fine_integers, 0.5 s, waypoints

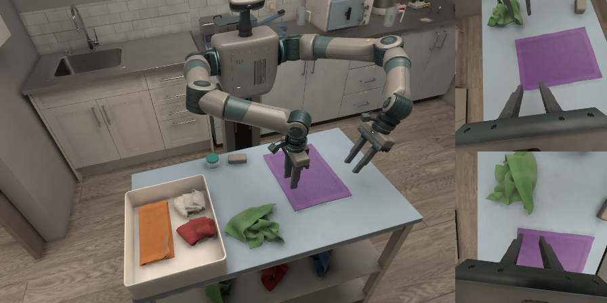R 706 -45 968, -4 0 -100, -100 0 4, 44. L 709 205 966, -2 -41 -91, -100 2 1, 44. Base. Camera 1362 -401 1761, -74 15 -66, 26 96 -7
70617,-4457,96777,21961,-22041,-416,4375,70916,20467,96629,19628,-19967,4084,4384,0,0,0

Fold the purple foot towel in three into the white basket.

67151,-6128,98121,22180,-22254,-47,4675,67521,21193,98082,20984,-21200,2234,4684,0,2,3
